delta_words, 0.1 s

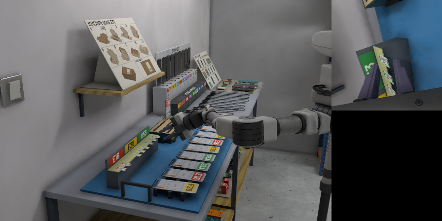R -13 536 1436, -81 50 29, 48 86 -17, 24. Camera 632, 0 28 96, 100 1 0

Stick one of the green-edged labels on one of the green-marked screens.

R left 2 down 1 away 1 tipaway 0
